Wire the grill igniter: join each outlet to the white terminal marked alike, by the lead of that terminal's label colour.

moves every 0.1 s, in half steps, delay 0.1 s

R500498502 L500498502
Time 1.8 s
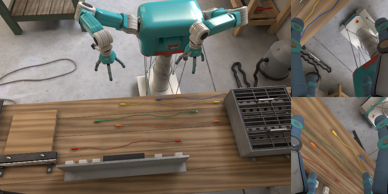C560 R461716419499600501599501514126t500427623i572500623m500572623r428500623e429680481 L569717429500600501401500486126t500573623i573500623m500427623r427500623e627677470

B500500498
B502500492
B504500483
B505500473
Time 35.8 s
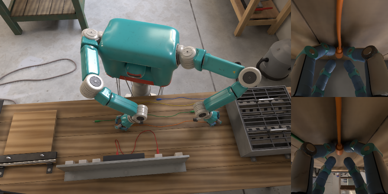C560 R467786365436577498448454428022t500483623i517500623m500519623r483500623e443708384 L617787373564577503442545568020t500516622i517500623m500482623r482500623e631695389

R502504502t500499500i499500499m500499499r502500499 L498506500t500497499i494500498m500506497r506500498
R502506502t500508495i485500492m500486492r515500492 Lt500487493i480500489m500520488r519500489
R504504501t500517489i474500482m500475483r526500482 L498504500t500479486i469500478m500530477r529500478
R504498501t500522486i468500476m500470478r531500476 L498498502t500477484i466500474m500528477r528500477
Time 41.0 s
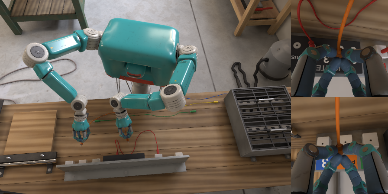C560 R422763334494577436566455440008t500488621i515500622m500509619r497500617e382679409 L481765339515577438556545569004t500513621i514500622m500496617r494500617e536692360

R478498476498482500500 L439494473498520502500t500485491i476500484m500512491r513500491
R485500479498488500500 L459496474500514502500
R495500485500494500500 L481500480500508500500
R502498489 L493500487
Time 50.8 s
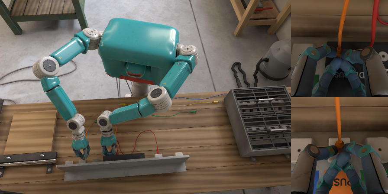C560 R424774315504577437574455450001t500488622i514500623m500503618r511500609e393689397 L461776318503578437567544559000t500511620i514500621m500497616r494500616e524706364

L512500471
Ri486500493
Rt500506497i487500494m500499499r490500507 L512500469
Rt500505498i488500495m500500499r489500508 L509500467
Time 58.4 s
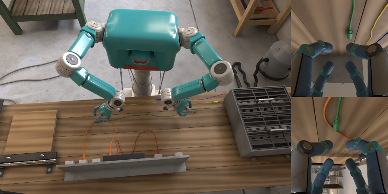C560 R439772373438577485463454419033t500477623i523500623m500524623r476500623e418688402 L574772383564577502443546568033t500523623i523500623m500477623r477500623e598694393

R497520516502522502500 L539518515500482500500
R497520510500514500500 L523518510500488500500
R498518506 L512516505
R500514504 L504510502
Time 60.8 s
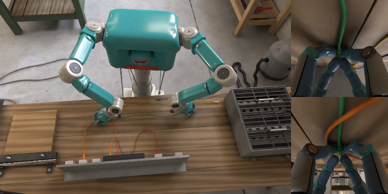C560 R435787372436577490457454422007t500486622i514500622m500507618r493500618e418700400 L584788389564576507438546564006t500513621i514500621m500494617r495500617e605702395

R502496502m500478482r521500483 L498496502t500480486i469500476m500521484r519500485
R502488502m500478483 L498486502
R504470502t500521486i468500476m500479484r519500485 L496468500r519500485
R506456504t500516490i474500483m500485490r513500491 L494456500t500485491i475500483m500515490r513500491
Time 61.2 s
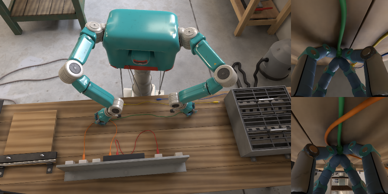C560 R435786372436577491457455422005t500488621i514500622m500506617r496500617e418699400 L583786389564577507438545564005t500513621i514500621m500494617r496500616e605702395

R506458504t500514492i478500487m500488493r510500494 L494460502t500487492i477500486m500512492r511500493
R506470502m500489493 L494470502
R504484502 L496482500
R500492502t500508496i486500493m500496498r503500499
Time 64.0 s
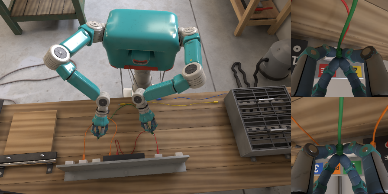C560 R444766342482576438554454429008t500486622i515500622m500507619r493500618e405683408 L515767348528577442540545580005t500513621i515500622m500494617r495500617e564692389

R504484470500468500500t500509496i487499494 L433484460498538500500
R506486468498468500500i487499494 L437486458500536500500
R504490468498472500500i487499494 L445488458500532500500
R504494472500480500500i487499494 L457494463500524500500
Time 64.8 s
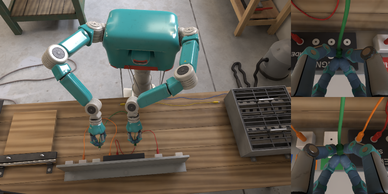C560 R446763330504576436574455450008t500486622i515500623m500507619r493500619e403683409 L495764332504577436567545559005t500513621i515500622m500494617r495500617e555696390

Ri490498495 L500498500
Ri490498495m500498499
Ri490498495
R500498500t500506497i491498496m500499500r501500500 L502498502
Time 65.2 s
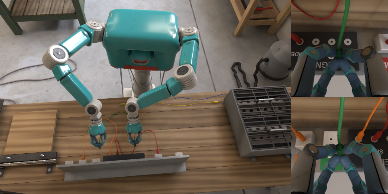C560 R446763329504576436574455450009t500486623i515500623m500508619r493500619e403684409 L495765331504577436567545559005t500513621i515500622m500494617r495500617e555696390

R496504498i491498496 L506504502
R490514497i492498496r499500500 L510514497
R483528491502502500500i492498496m500500499 L518528493
R479538485t500505497i492498497 L523538490
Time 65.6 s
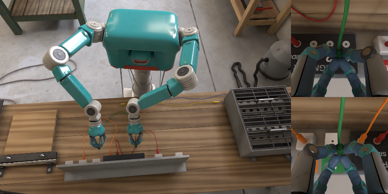C560 R445766328504576436574455450009t500486623i516500623m500508620r492500620e403685409 L496767331504577436567545559005t500513621i515500622m500494617r495500617e555697389

R481536481i492498497m500501500 L523538486
R487528481500502500500t500506497i491498496m500499500r501500500 L519530485
R493516482t500508496i488498494m500496498r504500498e515516489 L511516483
R499506482t500509496i487498494m500495498r505500498e517508491 L505506484
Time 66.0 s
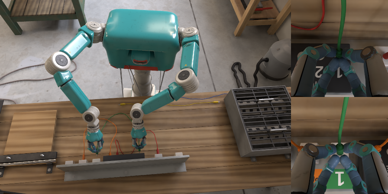C560 R441774324503577437573455449010t500486622i516500623m500509620r492500619e404691406 L501775327504577436567545559005t500513621i515500622m500494617r495500617e558702388

R503498484i487498494 L503500484
R501498486t500508496i488498494r503500498 L501496486
R499498490t500507496i488498494m500498499r502500499 L501496490500500500500
R500498494t500506497i489498495r501500499 L501496488t500484491i473499482m500516489r514500490
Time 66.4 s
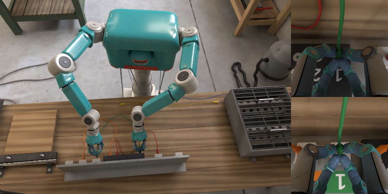C560 R441774320503577436573455449008t500486622i515500623m500507619r493500619e407693405 L501776325504577436567545559006t500513621i515500621m500494617r495500617e557704388

R500498496i490498495m500499500 Lt500482488i471499478m500519486r517500487
Ri489498495m500498499 L503496488t500480486i468499475m500521483r520500484
Rt500508496i487498494m500496498r504500498 Li468499475
Rt500510495i485498492m500494496r506500497 Li468499475
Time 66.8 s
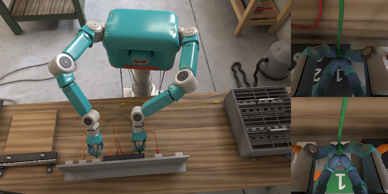C560 R441774320503577436573455449008t500486622i515500623m500508619r493500619e407693404 L501776325504577437567545559005t500513620i514500621m500494617r495500616e557705388

Rt500512493i482498490m500491494r508500495 L503496490i468499475
Rt500513493i481498489m500490494r509500494 L504496494
Ri480498489m500490494r510500494 L504496498
Rt500514492i478498487m500489493r511500493 L501494508
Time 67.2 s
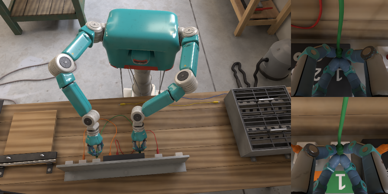C560 R441774320503577436573455449006t500487622i515500622m500506618r494500618e407693404 L501776325504577437567545559005t500513620i514500621m500494617r495500616e557704388

Ri478498486m500488492 L497488518
Ri478498487 L488478525t500483489i471499478m500518486r517500487
Ri479498487m500489493 L482466523t500488493i477499485m500512492r511500493
Ri478498487 L479460521i477499485
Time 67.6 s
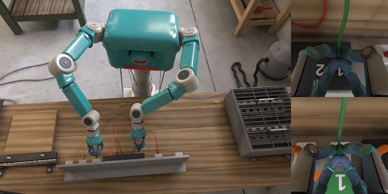C560 R441775320503577437573455448006t500487622i515500622m500506618r495500618e407693404 L500773328504577436567545559005t500513620i514500621m500494617r495500616e557702389

Ri478498487m500488492 L477458518i477499485
Ri478498487r511500493 L483466513i477499485m500513491r511500492
Rt499515492i478498487 L489476509498500500500
Ri478498487 L494488504
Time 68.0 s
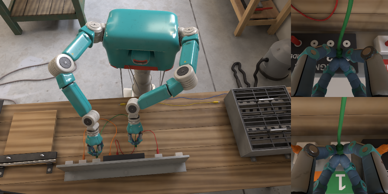C560 R441775320503577437573455448006t500487622i515500622m500506618r495500618e407693404 L495766331504577436567545559006t500513621i514500621m500494617r495500617e555697390

Ri478498487 L498494502
Ri478498487r510500493
Rt499513492i479498488m500490493r509500494
R502496498t499516490i476498485m500487491r512500492
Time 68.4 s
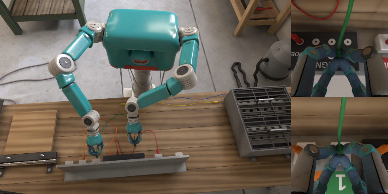C560 R441775320503577437573455448006t500487622i515500622m500506618r495500618e407693404 L495765331504576436567546558006t500513621i514500621m500494617r495500617e555696390

R502496496t499524483i466498473m500477480r522500481
R501496492t499526480i463498468m500474476r525500477
R501498490t499526479i462498467m500473475r526500476
R501500488i462500466m500473475
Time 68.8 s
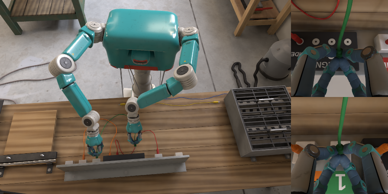C560 R441775319502577437573455448003t500489621i514500622m500506617r496500617e408693404 L495765331504576435567546558006t500513621i514500621m500494617r495500617e555696390

R501498486t500525480i461500463m500471473r527500474
R503496484t500527478i459500459m500469469r529500470
R503496482t500527477i458500458m500469468r529500469
R501498482
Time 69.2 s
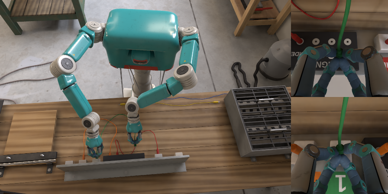C560 R441775317502578437573456448002t500490620i514500622m500505617r497500617e409694403 L495765332504576435567546558006t500513621i514500621m500494617r495500617e555696390

R499496482
R499496480
R499498478
R501498480
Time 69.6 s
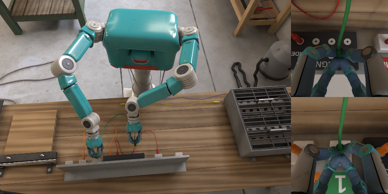C560 R441775317503578438573456448002t500490620i514500622m500505617r497500617e410695403 L495764332504576435567546558006t500513621i514500621m500494617r495500617e555696390

hold
R503496480
hold
R501496480
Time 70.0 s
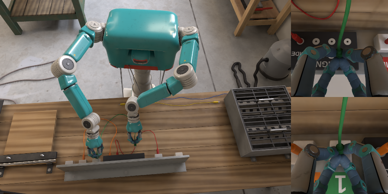C560 R441775317502578438573456448002t500490620i514500622m500505617r497500617e410695403 L495764332504576435567546558006t500513621i514500621m500494617r495500617e555696390

hold
hold
R499496490t500516490i474500483m500481486r517500486
R500496498t500499500i499500500m500499500r501500500
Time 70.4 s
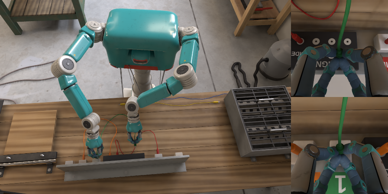C560 R441775317502578438573456448002t500490620i514500622m500505617r497500617e410695403 L495764332504576435567546558006t500513621i514500621m500494617r495500617e555696390

R500496500t500498500i501500500m500501500r499500500
Rt500497500i502500500m500502500r498500500
Rt500498500i501500499m500501499r498500499
hold
Rt500499500m500500499
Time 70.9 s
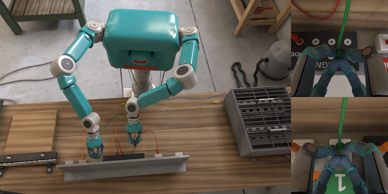C560 R441774317503577436573455448010t500486620i518500622m500509619r493500618e409694403 L495765331504576436567546558006t500513621i514500621m500494617r495500617e555696390

Rt500496501i503500500m500504501r495500501
R500494504t500492502i505500501m500509503r490500504
R499490508t500489503i506500501m500511504r488500505
R499478516t500492502i504500501m500510504r489500504
R500466524t500497501i501500501m500510504r492500503
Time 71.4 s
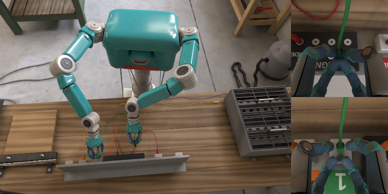C560 R441774318503577436573455448026t500477623i523500623m500516621r484500621e409694404 L495765331504576436567546558006t500513621i514500621m500494617r495500617e555696390

R498456532t500501500
R499452538m500503501r497500501
R498458532t500501500
R500470524i500500499
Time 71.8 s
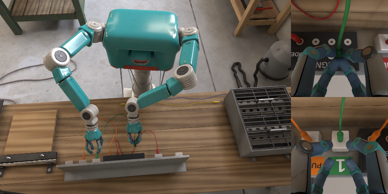C560 R441765325503577436573455449033t500477623i523500624m500523624r478500623e404686408 L495765331504576435567546558006t500513621i514500621m500494617r495500617e555696390

R499484514
hold
R500496502
hold
L502498502
L506506506
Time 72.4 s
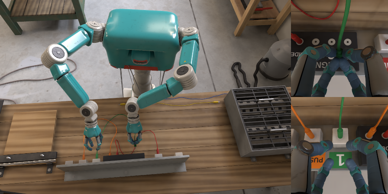C560 R441762327503577436573455448033t500477623i523500623m500523624r477500623e402683410 L495765331504576436567546558006t500513621i514500621m500494617r495500617e555696390

L515518509
L525536514
L533550518
L535558518
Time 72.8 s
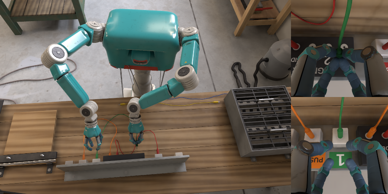C560 R441762327503577436573455448033t500477623i523500623m500523624r477500623e402683410 L498770333504576435567546558006t500513621i514500621m500494617r495500617e557698389

L531558516
L521550513
L511540507
L502528504
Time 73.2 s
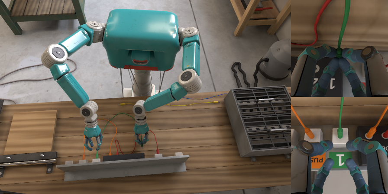C560 R441762327503577436573455448033t500477623i523500623m500523624r477500623e402683410 L505782336504576436567546559006t500513621i514500621m500494617r495500617e561704388

L500518502t500490494i482500489m500510493r509500494
L498510502t500496498i493500497m500504498r503500498
Lt500501500i501500500m500499500r499500500
L500494502t500502500i502500500m500498500r498500500
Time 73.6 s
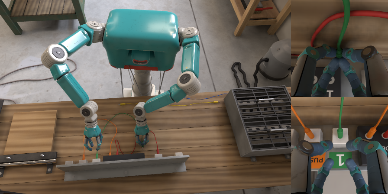C560 R441762327503577436573455448033t500477623i523500623m500523624r477500623e402683410 L505788336504576436567546559007t500514621i515500622m500494618r495500617e560707388

L500488506t500503500i502500500m500497500r497500500
L501478510t500503500i503500500m500497500r497500500
L499470512t500503500i502500499
L499466512m500496501r496500501
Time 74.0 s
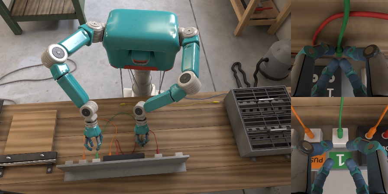C560 R441762327503577436573455448033t500477623i523500623m500523624r477500623e402683410 L505786337504576436567546559014t500517621i518500622m500490618r491500617e561706388

L501468512t500503501i502500500m500492503r492500503
L501474510t500503501i503500501m500491503r490500504
L501482508t500503501m500491503r490500504
Lt500502501i503500501m500494502r493500503
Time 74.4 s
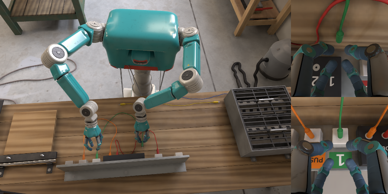C560 R441762327503577436573455448033t500477623i523500623m500523624r477500623e402683410 L505780339504576436567546558023t500520622i520500622m500484620r485500620e562701388

L500496502t500502501m500496502
Lr497500502
Lm500498501r498500501
hold
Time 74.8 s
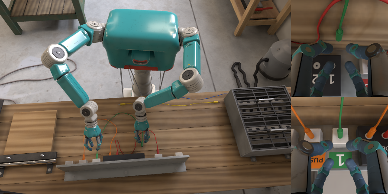C560 R441762327503577436573455448033t500477623i523500623m500523624r477500623e402683410 L505779340504576436567546559031t500523623i523500623m500478623r478500623e562700388

L500496502
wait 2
L500496502
L500494502
L500492502
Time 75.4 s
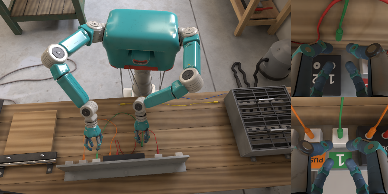C560 R441762327503577436573455448033t500477623i523500623m500523624r477500623e402683410 L505779340504576436567546559033t500523623i523500623m500477623r477500623e562700388

hold
hold
L500496502
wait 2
L502504498500504500500
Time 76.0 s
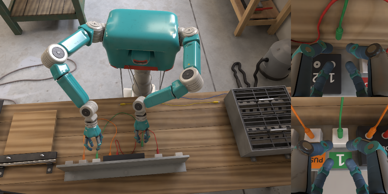C560 R441762327503577436573455448033t500477623i523500623m500523624r477500623e402683410 L505778340504576436567546559033t500523623i523500623m500477623r477500623e562700388

L502512496500506500500
L502524494500510500500
L499530492500512500500
L502528494500508500500
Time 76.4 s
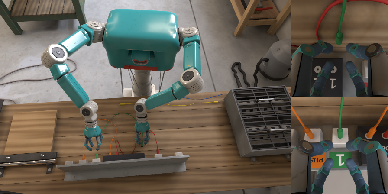C560 R441762327503577436573455448033t500477623i523500623m500523624r477500623e402683410 L505782339501577436570545555033t500523623i523500623m500477623r477500623e563702388

L500522498500504502500
L500514500
L500508500500502500500t500496500i497500501m500504500r505500500
L500504502t500495500i496500501m500505500r506500500
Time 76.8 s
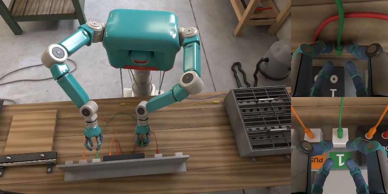C560 R441762327503577436573455448033t500477623i523500623m500523624r477500623e402683410 L505787337498577436571546553032t500523623i523500623m500477623r477500623e563705387

hold
L500504502t500496500i494500500m500505500r506500500
L500504502t500496500i494500499m500505500
L500504504t500493497i487500495m500512495r513500494
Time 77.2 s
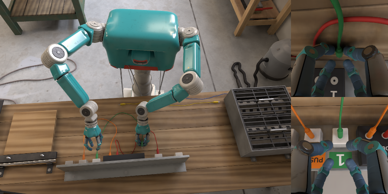C560 R441762327503577436573455448033t500477623i523500623m500523624r477500623e402683410 L505788338498577436572546552021t500516623i518500623m500482623r483500624e563706387

L500504504t500484491i476500485m500524485r525500484
L500504506t500478484i467500474m500531475r532500474
Lt500480486i470500477m500522482r522500482
L500496506i470500477
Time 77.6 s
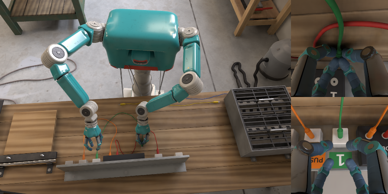C560 R441762327503577436573455448033t500477623i523500623m500523624r477500623e402683410 L505788338498577436572546552005t500513621i514500622m500494617r496500617e563707387

L500488504t500480487i469500476m500521483r521500483
L500474502t500483489i471500479m500519486r518500486
L500460504t500487492i477500484m500513491r513500491
L501446508
